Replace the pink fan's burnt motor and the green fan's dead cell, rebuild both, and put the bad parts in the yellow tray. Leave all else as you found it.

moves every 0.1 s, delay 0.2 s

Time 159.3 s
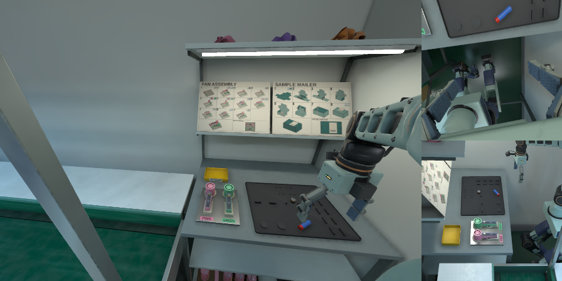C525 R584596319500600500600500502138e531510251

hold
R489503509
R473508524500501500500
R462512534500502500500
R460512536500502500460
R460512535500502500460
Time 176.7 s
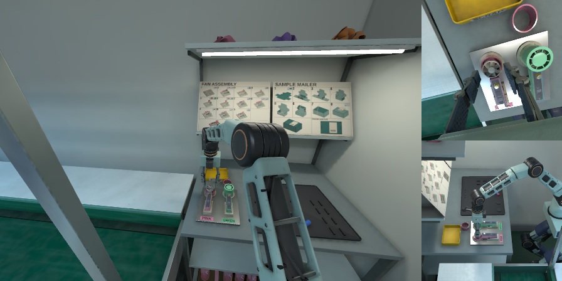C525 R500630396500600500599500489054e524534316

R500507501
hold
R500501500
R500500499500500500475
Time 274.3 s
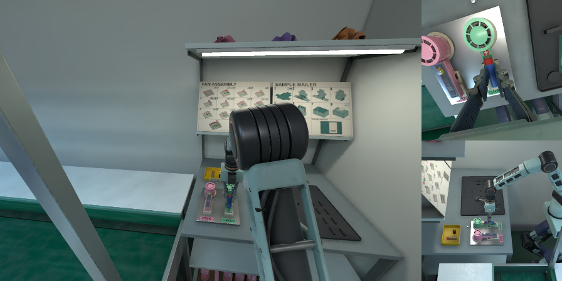C525 R523635375500600500599500489017e518522298

hold
hold
R499501501
R499502501
R499504501500501500500
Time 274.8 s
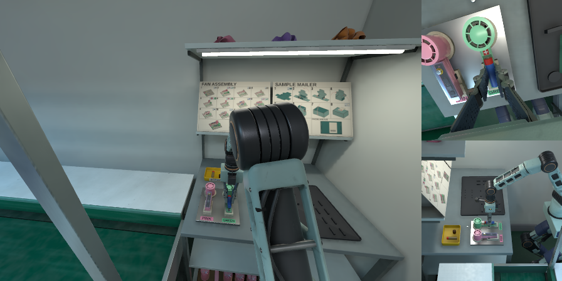C525 R523635375500600500599500489017e518522298

R500505500
R500506500
R500506500
R500504500
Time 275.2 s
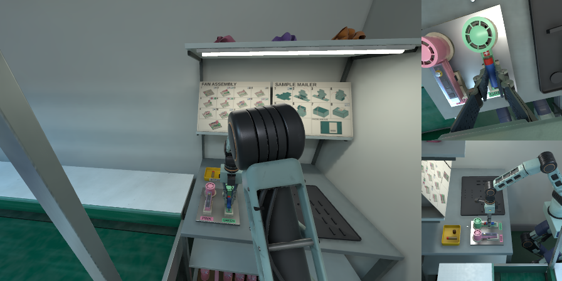C525 R522637375500600500599500489017e518522299

hold
hold
R500501500500500500510
R500501500500500500505
hold
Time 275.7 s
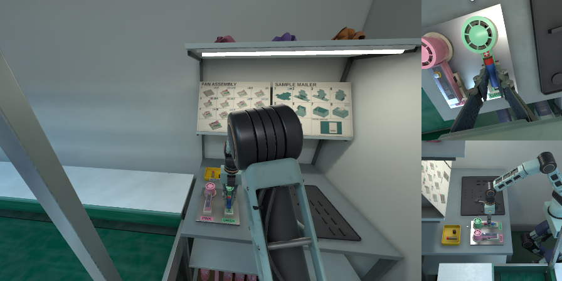C525 R522638375500600500599500489017e518523300

hold
hold
hold
R501496500
R501491500
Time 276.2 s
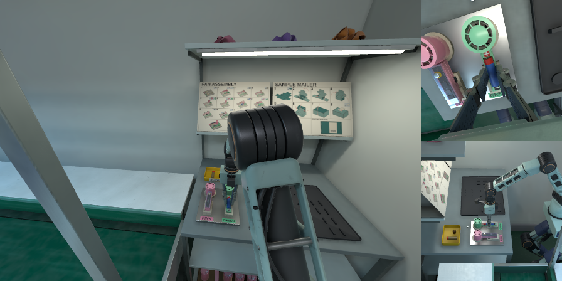C525 R522638375500600500599500489022e518523300

R500490500
R499494501
hold
R499499500
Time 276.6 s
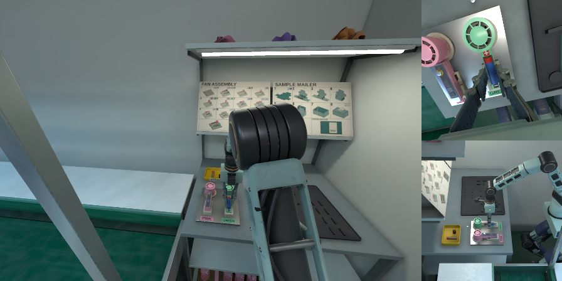C525 R522635375500600500599500489022e518522299

hold
R500500500500500500478
hold
hold
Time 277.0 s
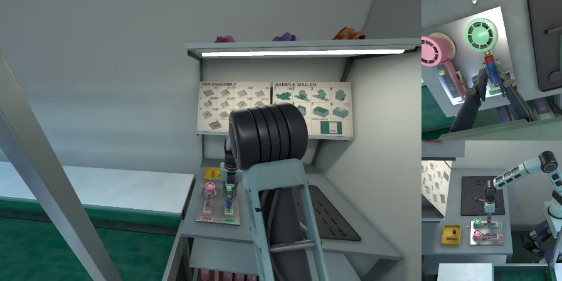C525 R522634375500600500599500489022e518522299

hold
hold
hold
R500503500
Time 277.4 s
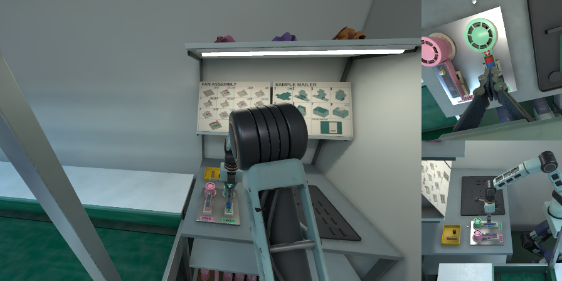C525 R522634375500600500599500489000e518522299

R500507500
R500510500
R500510500
R500512500
